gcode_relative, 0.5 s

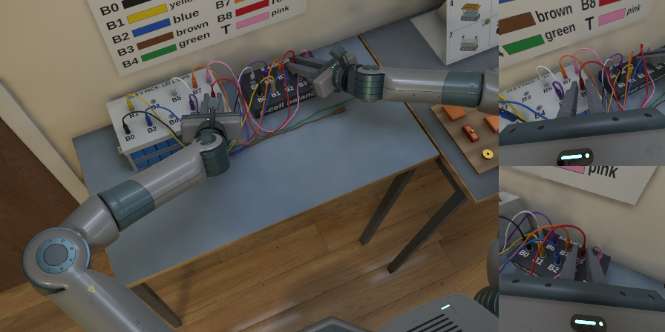R 830 -201 76, 81 30 -50, 34 -94 0, 19. L 774 54 137, 81 -29 -50, -34 -94 0, 19. Base. Camera 120 213 1101, 42 -16 -89, -40 -92 -3

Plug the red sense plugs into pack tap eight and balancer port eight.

T1 G91 G1 X-22.2 Y-8.2 Z11.8 A-2.7 B1.9 C2.1 S19.2
T2 G91 G1 X-19.8 Y13.1 Z10.8 A2.0 B1.6 C-2.1 S19.2
